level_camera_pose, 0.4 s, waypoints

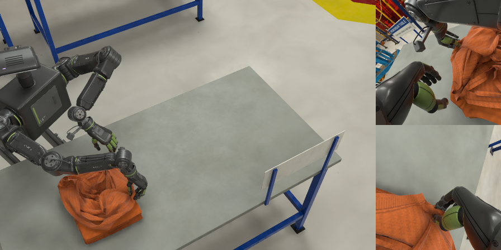R -265 1631 967, -36 87 -33, 88 43 17, 2, tips 15 38 123, 21 56 125, 4 55 125, -13 51 122, -27 52 109. L -397 1535 1138, 0 100 0, -94 0 34, 47, tips 15 -16 124, 21 -78 126, 4 -78 125, -12 -78 121, -28 -80 110. Base. Camera 1721, -1 77 64, 100 1 0
R434908492464587467588543517002t500500500i500500500m500500500r500500500l500500500 L401884535500600500406500534047t500500500i500500500m500500500r500500500l500500500 B500500500

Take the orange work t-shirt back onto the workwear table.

R434907492465587467589542517000t503522490i499484494m500493497r500498500l500499500 Lr500501500l500501500
